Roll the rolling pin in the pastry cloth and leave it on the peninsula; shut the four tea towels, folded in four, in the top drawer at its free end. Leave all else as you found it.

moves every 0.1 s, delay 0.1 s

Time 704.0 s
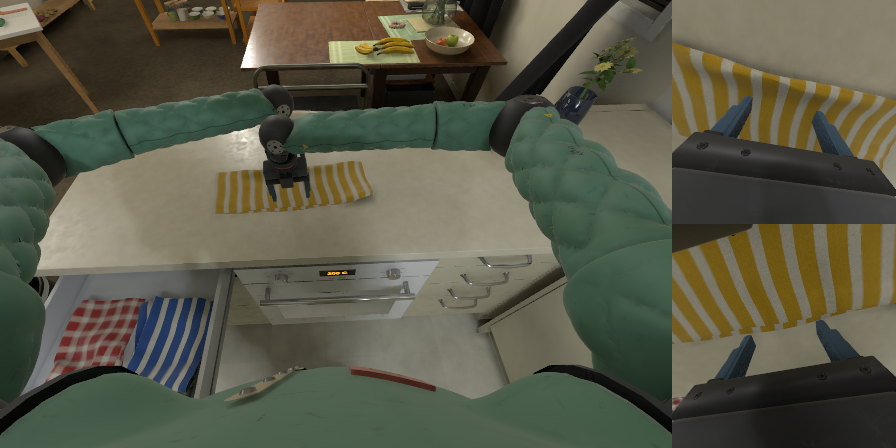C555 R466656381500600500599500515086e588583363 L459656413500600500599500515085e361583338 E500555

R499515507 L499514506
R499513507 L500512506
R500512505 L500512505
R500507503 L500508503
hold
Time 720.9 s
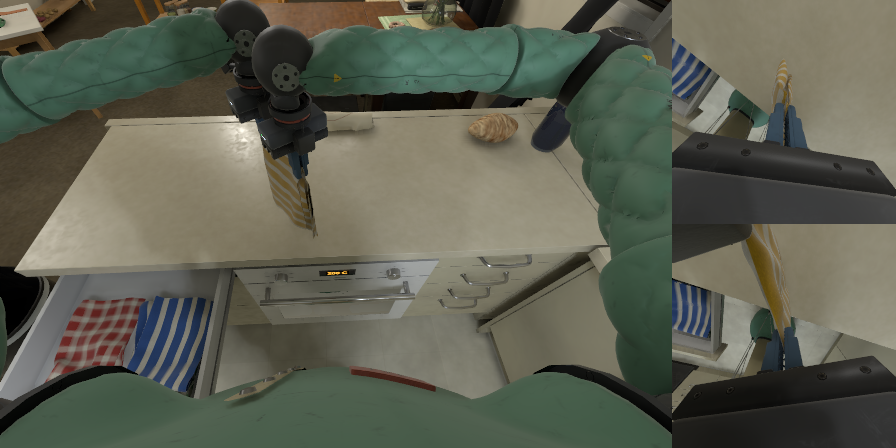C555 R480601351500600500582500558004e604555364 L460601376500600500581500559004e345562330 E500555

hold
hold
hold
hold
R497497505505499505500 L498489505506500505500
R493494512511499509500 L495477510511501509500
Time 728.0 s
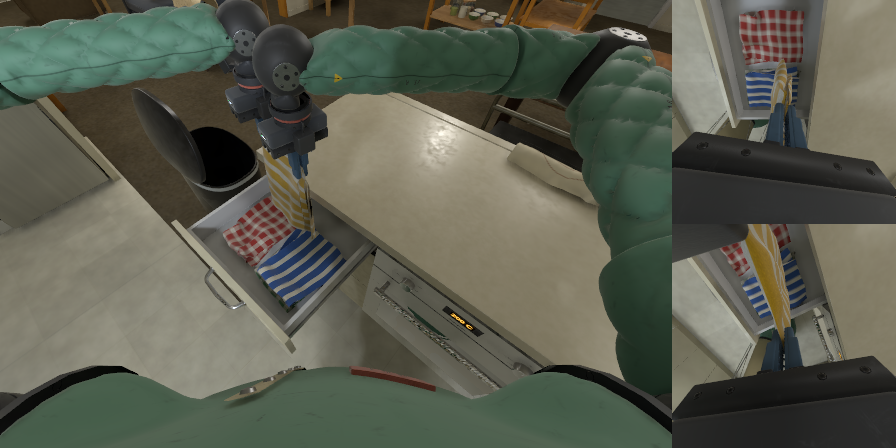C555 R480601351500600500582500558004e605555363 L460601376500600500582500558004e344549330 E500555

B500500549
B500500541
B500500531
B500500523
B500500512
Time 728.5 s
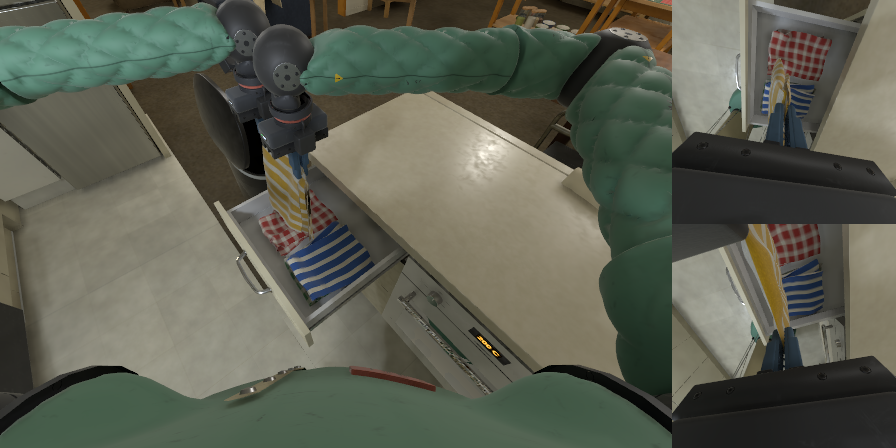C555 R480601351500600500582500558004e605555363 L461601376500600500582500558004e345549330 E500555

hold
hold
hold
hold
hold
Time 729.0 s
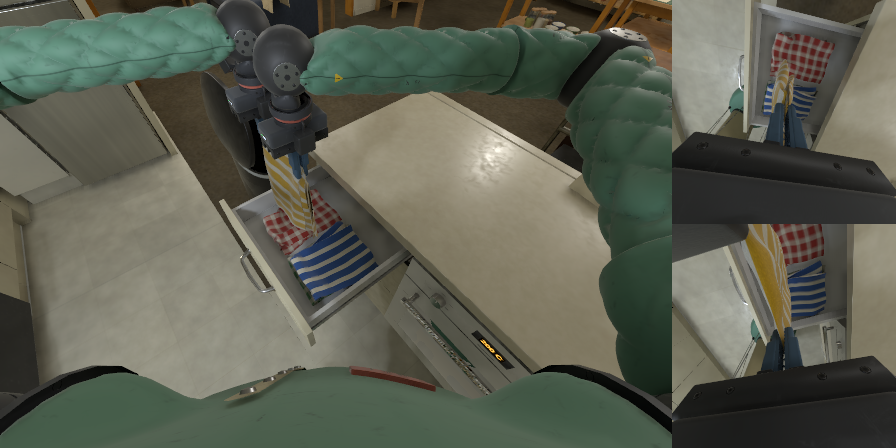C555 R480601351499600500582501558004e605555363 L460601376499600500582500558004e344549330 E500555

hold
hold
hold
hold
hold
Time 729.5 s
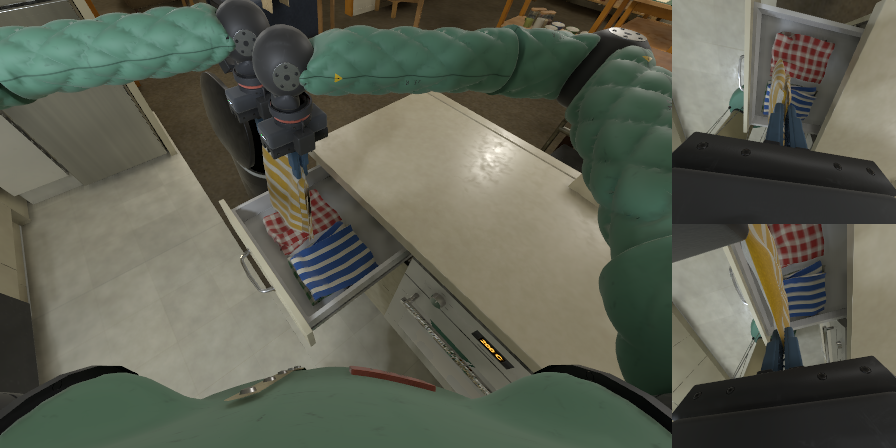C555 R480601351499600500582501558004e605555363 L460601376500600500582500558004e344549330 E500555

hold
hold
hold
hold
hold
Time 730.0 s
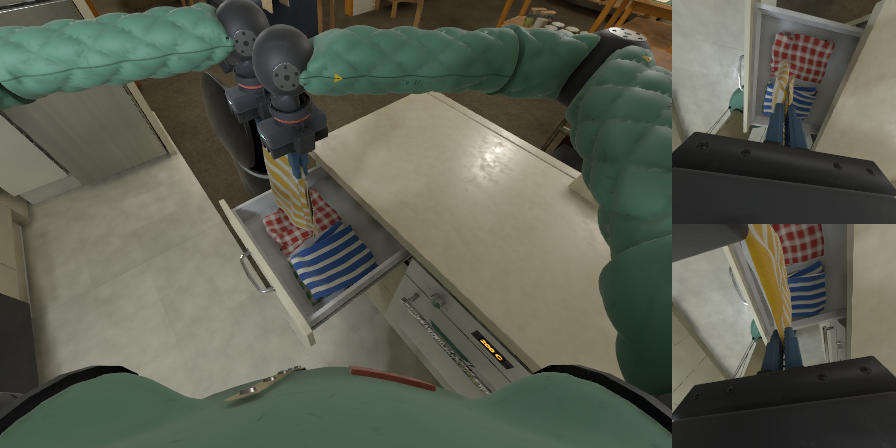C555 R480601351499600500582500558004e605555363 L460601376500600500582500558004e344549330 E500555

hold
hold
hold
hold
hold
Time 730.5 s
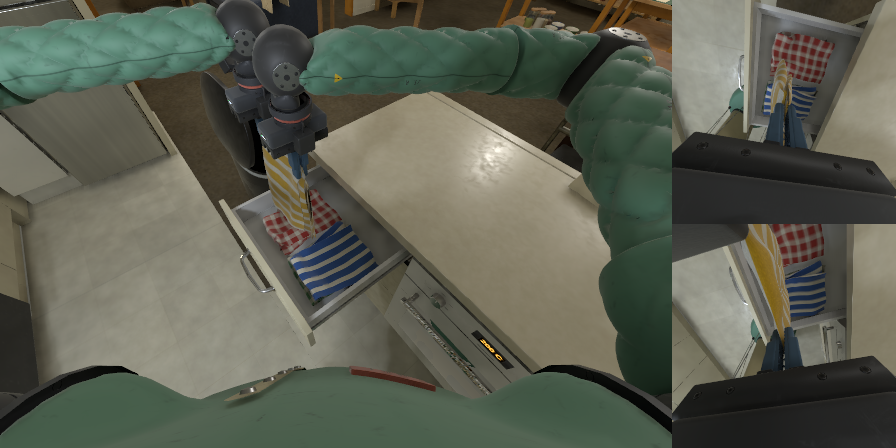C555 R480601351499600500582500558004e605555363 L460601376500600500582500558004e344549330 E500555

hold
hold
hold
hold
hold
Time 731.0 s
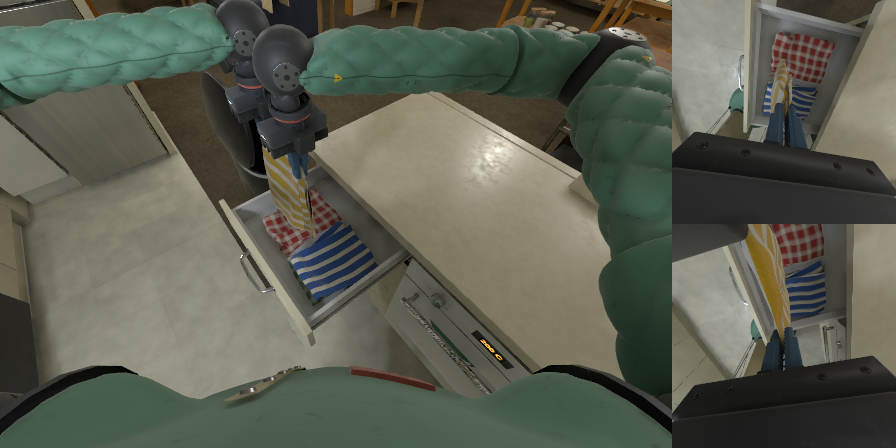C555 R480601351499600500582500558004e605555363 L460601376500600500582500558004e344549330 E500555

hold
R502501502 L502500502
R504501516 L504501517
R506502533 L506503533
R507503542 L508504542
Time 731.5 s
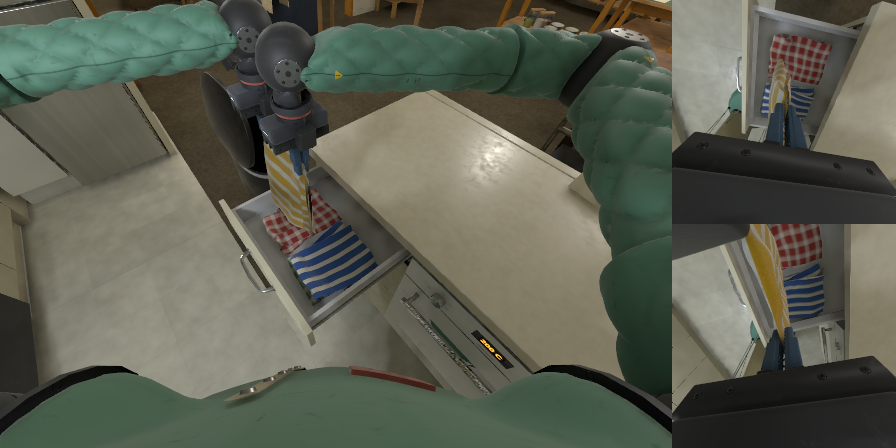C555 R481601356500600500582500558004e606555364 L461601381500600500582500558004e345549331 E500555

R508504544 L508504544e519500517
R507503543 L507503543
R507503541501501500500 L506502541
R507503541 L507502541501501500500
R508504539 L508503540
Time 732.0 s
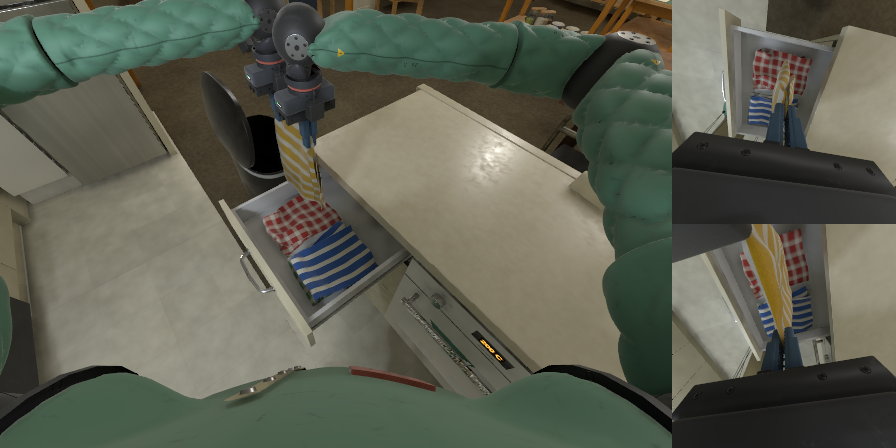C555 R483603378500600500582501557004e608556362 L464603404500600499582501558004e355550339 E500555

R511508530 L512508530
R515513519 L515514519e521506514
R518516512 L517516512e520506513
R519515510 L518515510e519505512
R518517510 L518516510e520508512
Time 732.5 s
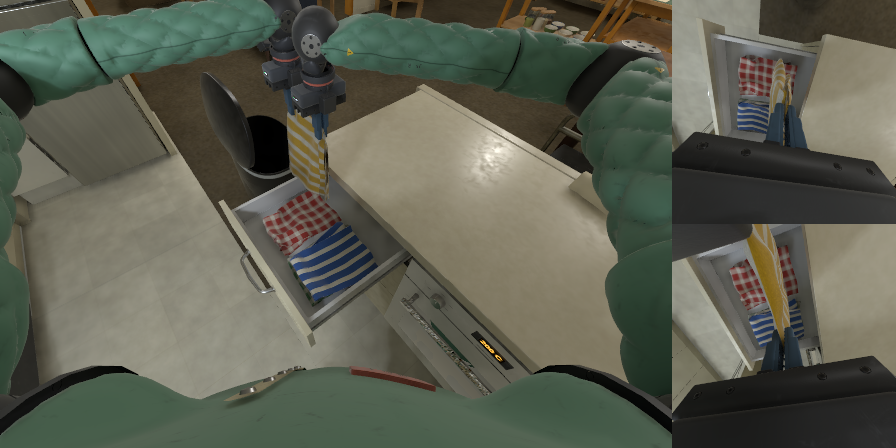C555 R490608391500600500582500557004e611557360 L470608417500600500582501557004e365552346 E500555

R516517511 L517516511
R511521507 L511522508
R507527503500500499500 L506528503
R503529501 L502529501
R502529501 L502529501
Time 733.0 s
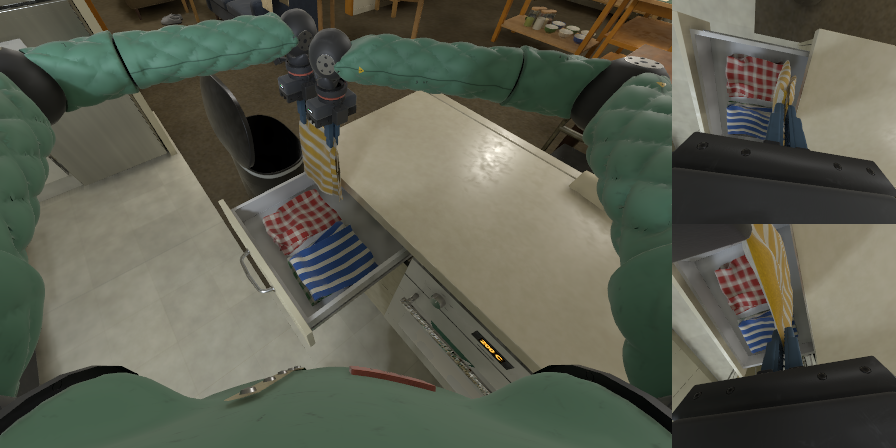C555 R496619396500600500582500557004e615563358 L476620421500600500582501557004e372557350 E500555

R505527502 L505526502
R509524504 L509524504
R510523505 L510522506e514510506
R510523505 L509523506e516510507
R509522506 L509523505e515511506
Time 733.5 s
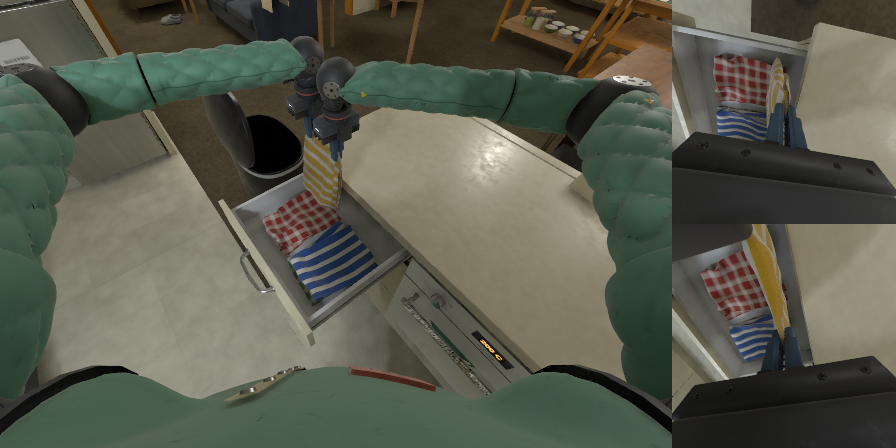C555 R499633398500600500582500557004e617569356 L479633424500600500582501557004e376564352 E500555

R508521505 L508521505
R506514502 L505513503
R503505500
hold
hold
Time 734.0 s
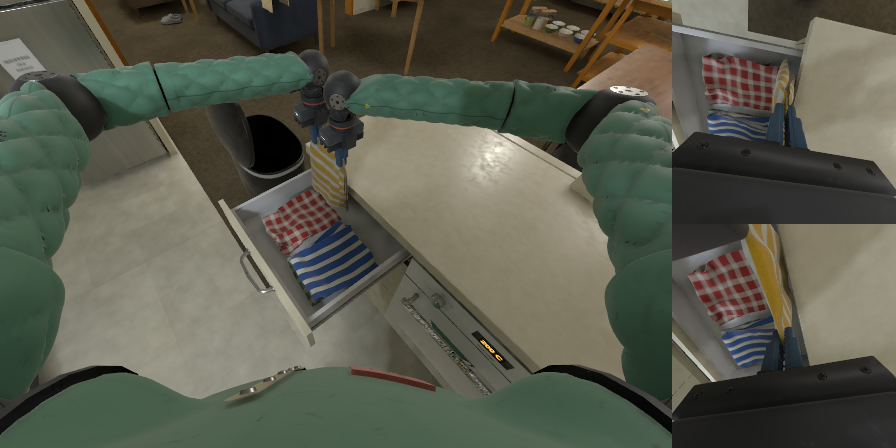C555 R502640400500600500582500557004e618573355 L482640426500600500582500557004e380567353 E500555

L500501499
hold
R499500499 L499501499
R498500499 L498501499
hold
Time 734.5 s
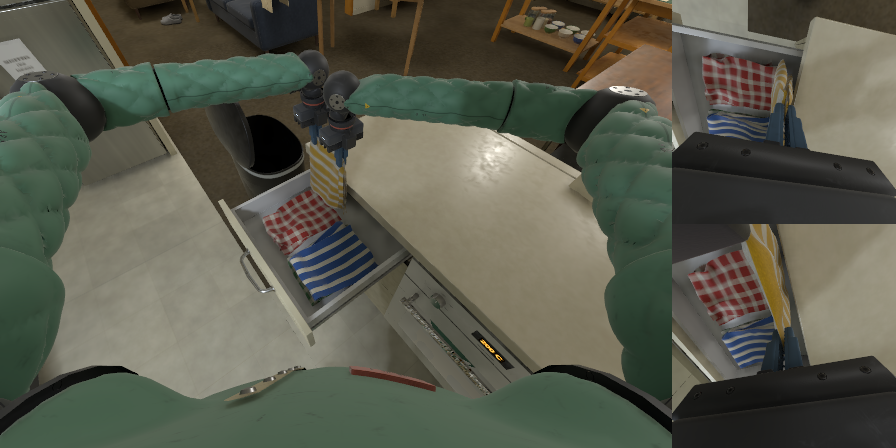C555 R501640400500600500582500557004e618573355 L481640426500600500582500557004e380568353 E500555

hold
hold
hold
hold
hold
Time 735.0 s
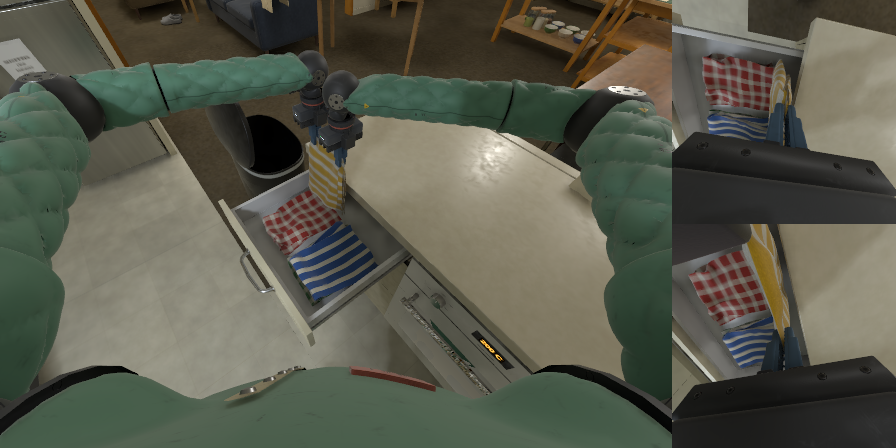C555 R501640400500600500582500557004e618573355 L481640426500600500582500557004e380568353 E500555

hold
hold
hold
hold
hold
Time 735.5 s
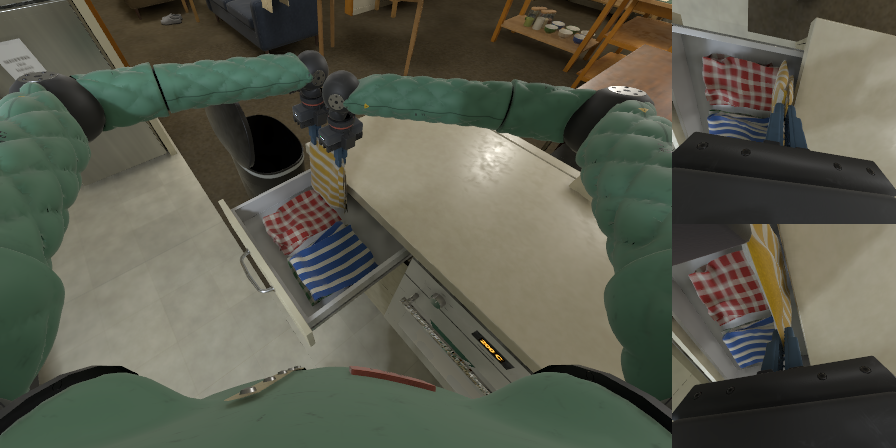C555 R501640400500600500582500557004e618573355 L481640426500600500582500557004e380568353 E500555

hold
hold
hold
hold
R500505498 L500505499
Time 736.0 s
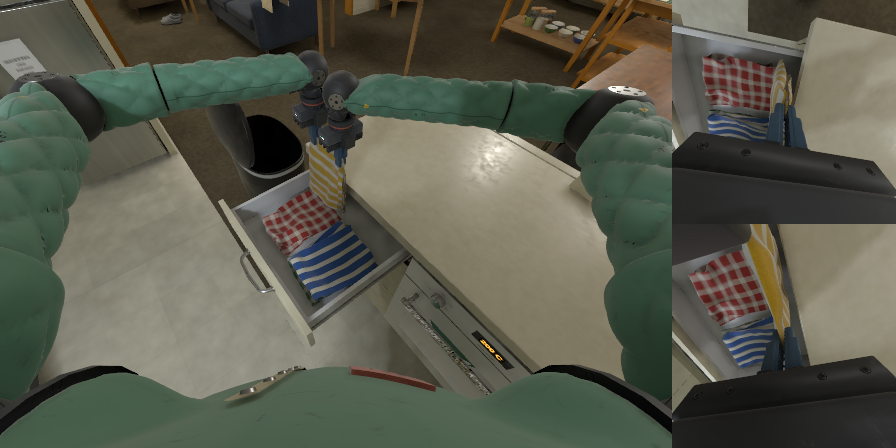C555 R501640400500600500582500557004e618573355 L481640426500600500582500557004e380568353 E500555

R500510498500499500500 L500510498
R500513498 L499513498
R499513498 L499512498
R496513496 L496511497
R494512494 L494511494501499500500
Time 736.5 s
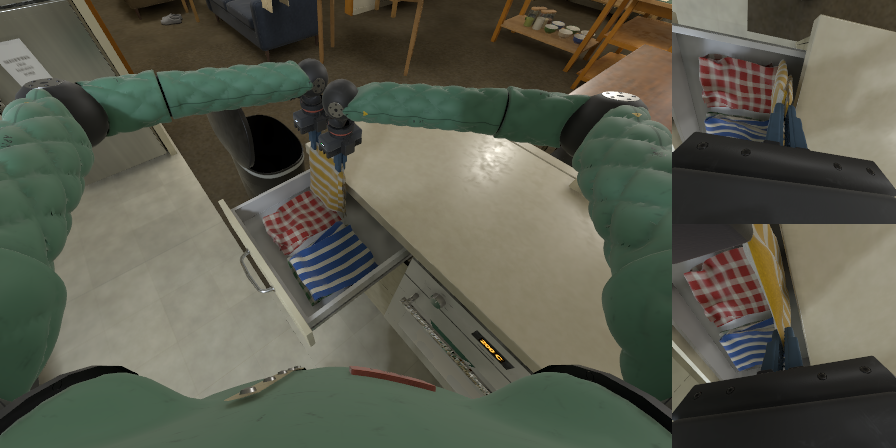C555 R501645400500600500582500557004e617575355 L481645425500600500582500557004e380570353 E500555

R493512493 L492512493
R492511492 L492512493
R490511491 L490511492
R488511490 L488511490
R487511489 L486511489e490503494
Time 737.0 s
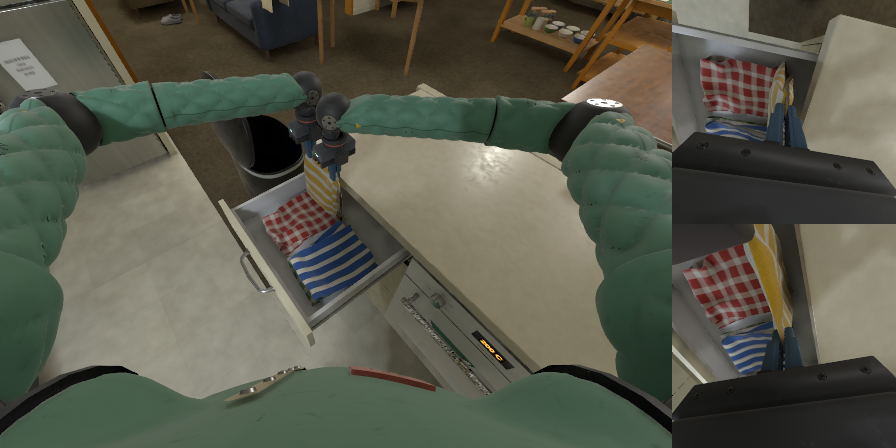C555 R496651396500600500582500558004e614579356 L477651422500600501582500558004e376573350 E500555

R486511488 L485511488
R486511488 L486511489
R486511488 L487511489
R486514488 L485515488
R484518487 L484518486
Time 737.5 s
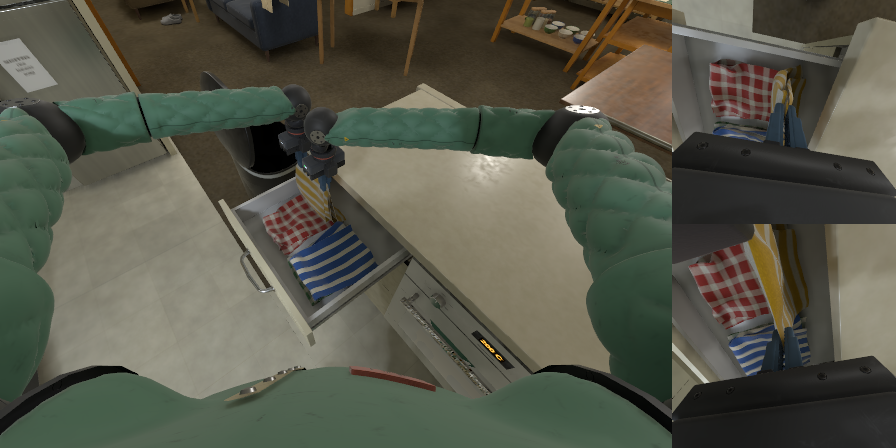C555 R488658390500600500582500557004e608584357 L469658416500600501582500558004e368575345 E500555

R483521485 L483520486
R483520485 L483519487
R484519486 L484520486
R485518487 L484519487500500500500
R491512492 L490512492
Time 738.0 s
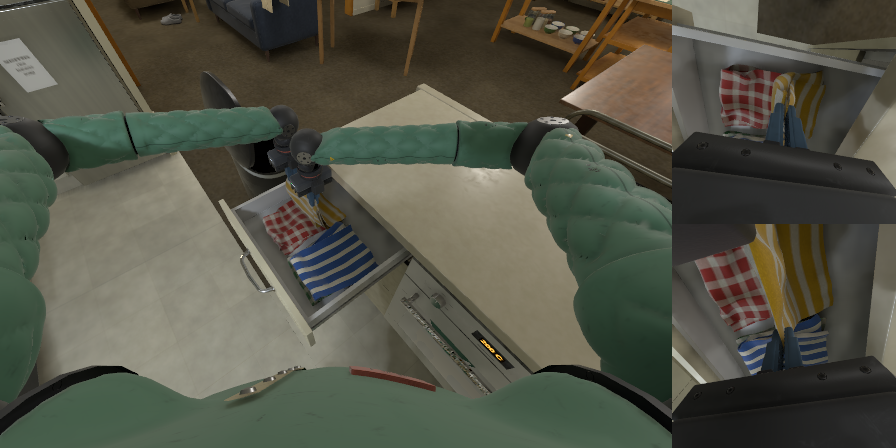C555 R480667384500600500582500557004e602589358 L461667410500600501582500558004e362579340 E500555

R497505496
L501500499
hold
hold
hold
L501499499e504499503
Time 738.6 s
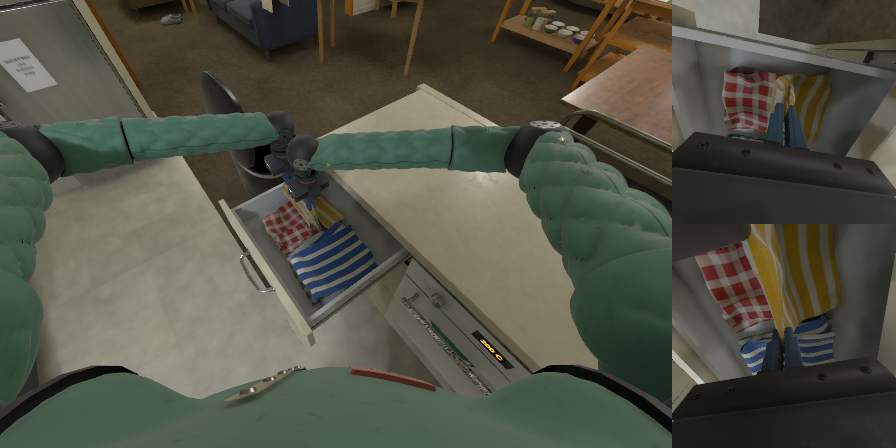C555 R478669383500600500582500557004e599591358 L459669408500600500582500557004e360580338 E500555

Le503497503
L501499499
R501500499
hold
hold
R493509493 L493509493
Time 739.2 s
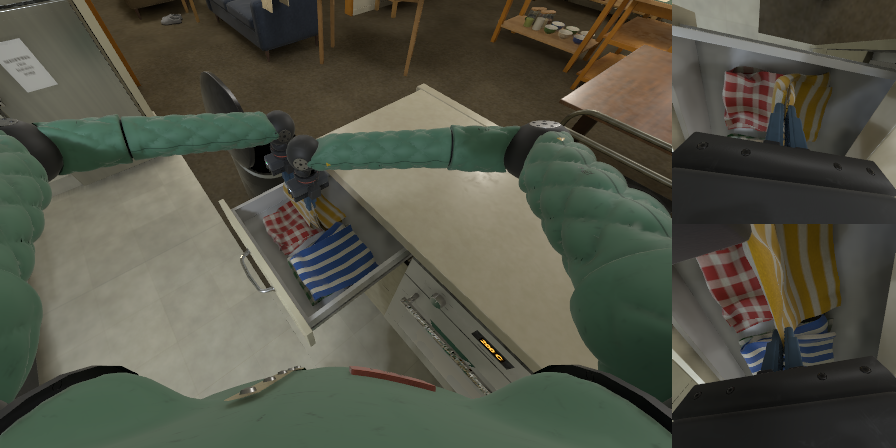C555 R478669383500600500582500557004e599591358 L459669408500600500582500557004e360579338 E500555

R485517487 L486517487500500500500
R481522484 L481522485
R481521485500500501500 L481522485
R482521485 L482522485
R484520486 L484520486
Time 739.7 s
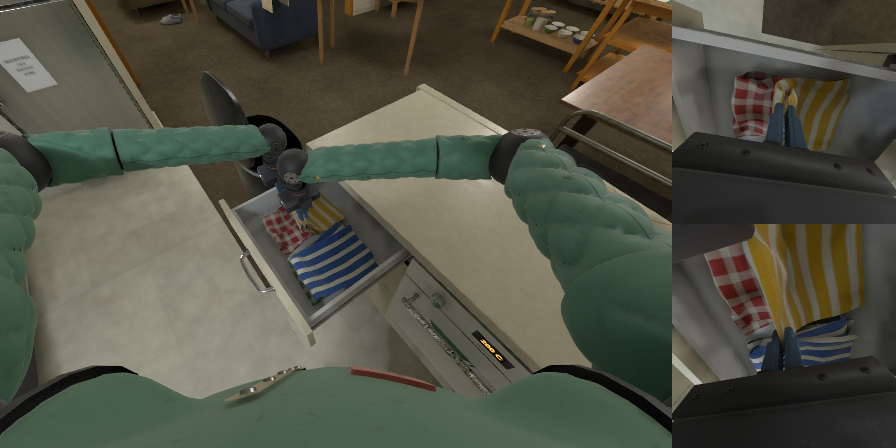C555 R471678377500600500582500557004e591598358 L451678402500600500582500557004e353583332 E500555

R490513490 L490512491
L497504496
hold
hold
hold
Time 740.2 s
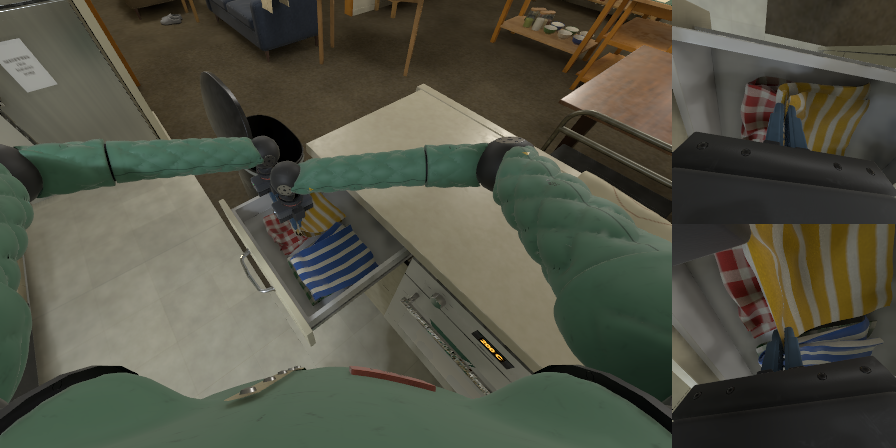C555 R467682374499600500582501557004e589600357 L447682399500600500582500557004e351584330 E500555

hold
R500501498 L500501499
R499503497 L499503498
R498505497 L498504497
R497505497 L497504496
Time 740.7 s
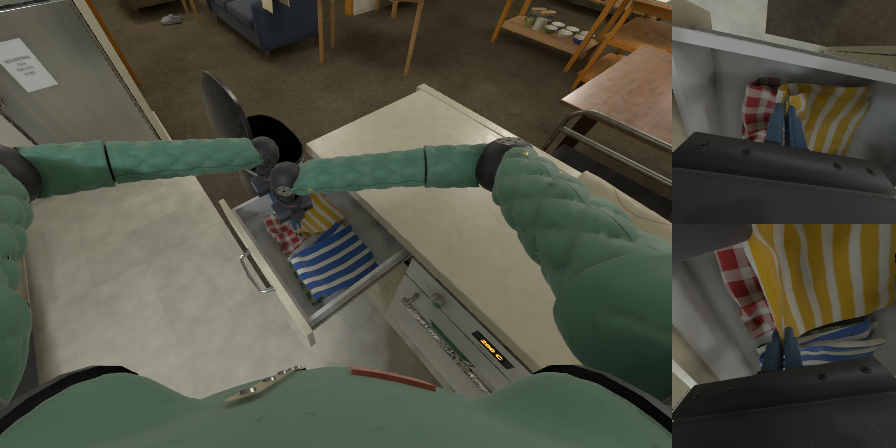C555 R466683373499600500582501557004e588601357 L447683399500600500582500557004e351585329 E500555

R497504497 L497504496
R498504496 L497505497
R498505496 L498505497499500500500
R498505497 L498504497
R498505497 L497504497
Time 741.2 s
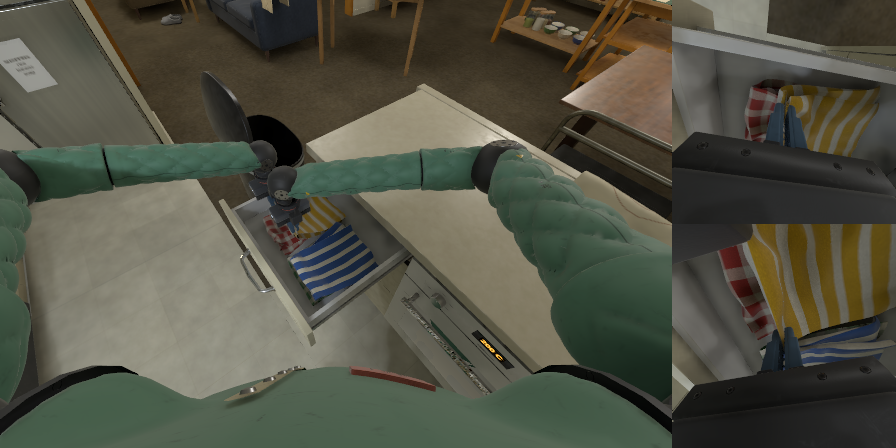C555 R464685372499600500582500557004e587602357 L445685398500600499582500557004e350585328 E500555

R498505496 L497504497
R498505496 L498504497
R498504496 L498504497
R498504497 L497504496
R497504496 L497504496
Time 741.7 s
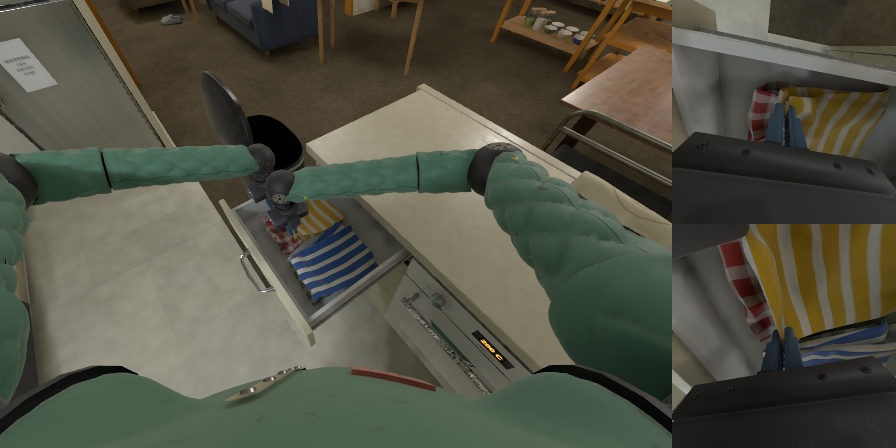C555 R463688371500600500582500557004e585604357 L443688396500600499582500557004e349586327 E500555

R497504496 L498505497
R497504497 L498505497500500501500e502499502
R498505497 L497505497
R498505497 L498504497
R498505497 L498504497
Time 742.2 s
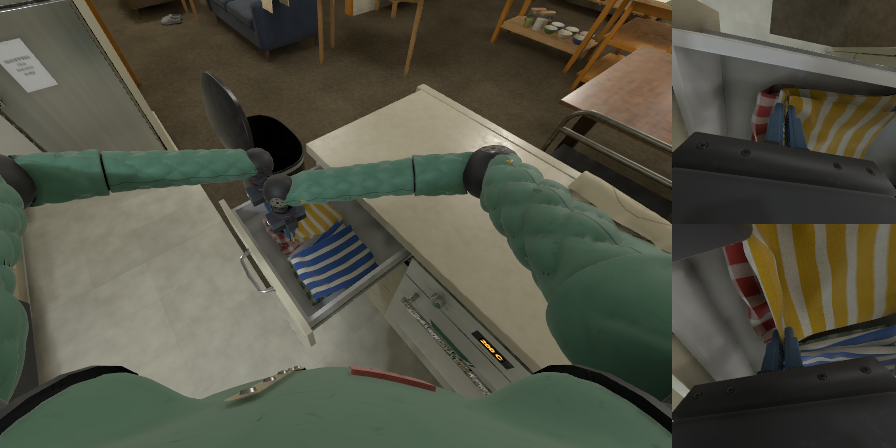C555 R461690370500600500582501557004e583605357 L442690395500600499582501557004e349586327 E500555

R498504497 L498504497
R498505497 L497504497
R498505497 L497505497
R498505496 L497505497
R499503497 L499503497
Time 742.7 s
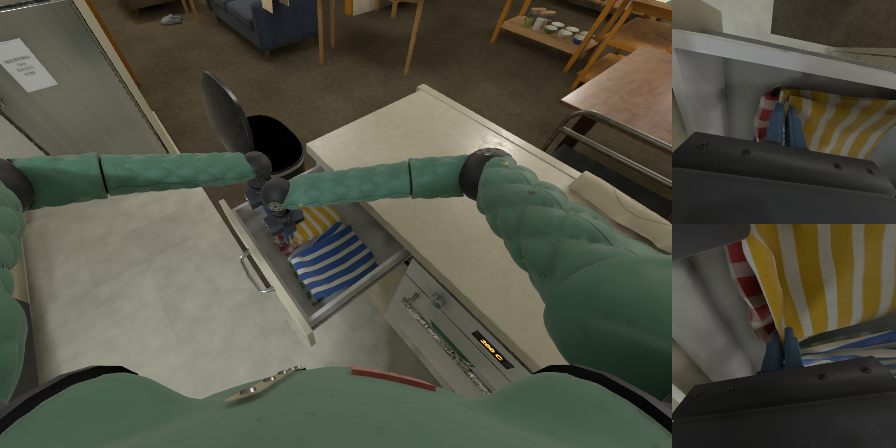C555 R460692369500600500582500557004e581607356 L440692394500600499582501557004e348587325 E500555

L500501498
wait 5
R501500498
hold
hold
hold
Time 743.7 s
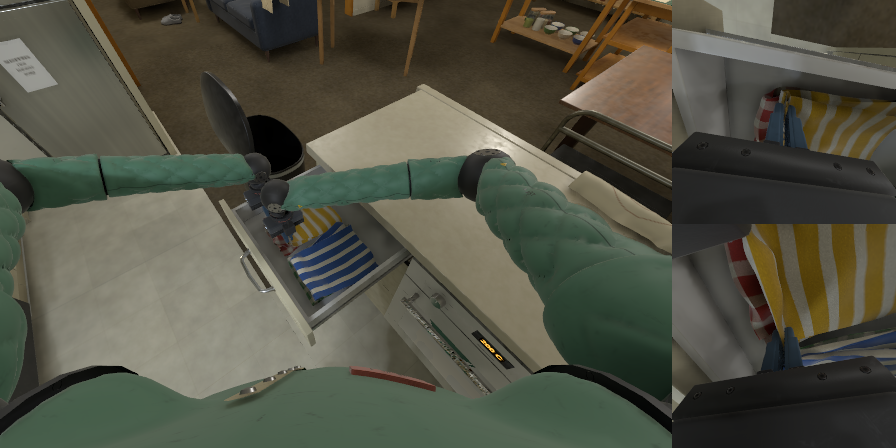C555 R459693368499600500582500557004e581607356 L440693394500600499582501557004e348587325 E500555

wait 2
R501500499500500499510 L501500499500500500510
hold
L500500499501500500500
R501501500500500500508 L500500499501500500515
L501500499
R500500499
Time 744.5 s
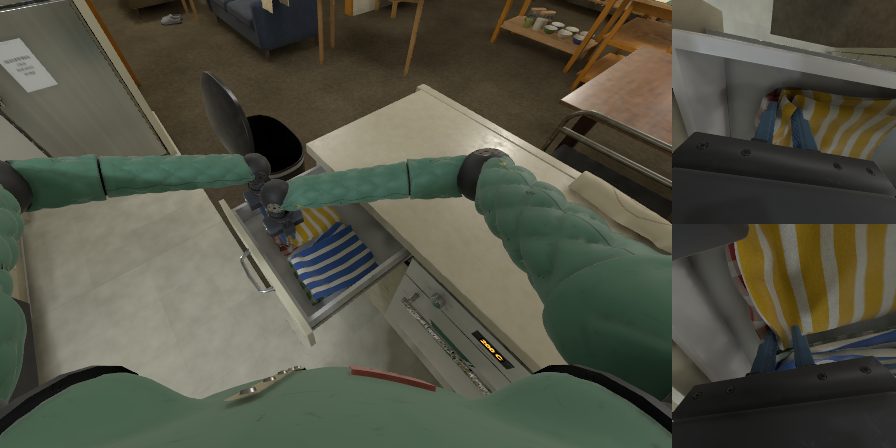C555 R460693368501600500582500557022e580607356 L440693394500600500582500557022e347587325 E500555

R498497497 L499498497
R496495495 L495495495
R494494494 L493493494
R493493494 L494493494
R494490494 L495491494
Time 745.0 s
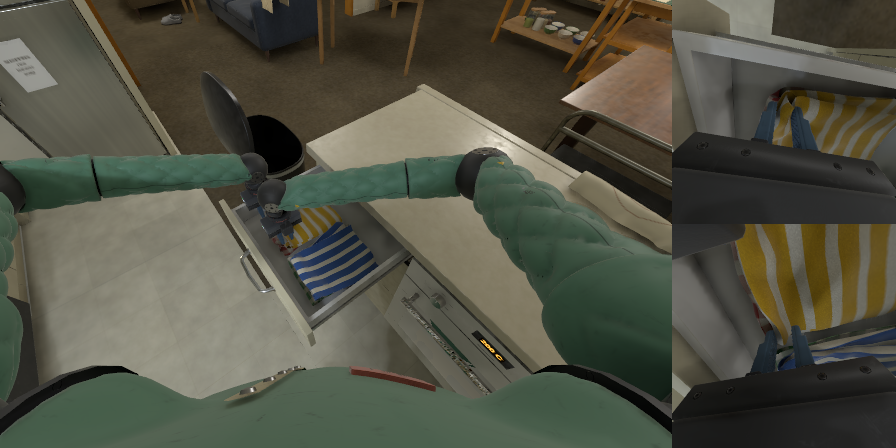C555 R458691367501600500582500557022e579606357 L438691392500600500582500557022e345586323 E500555

R494488494 L494488494
R494486494 L493486494
R494484495 L494484494
R500478499 L500478498
R507473503 L507472503
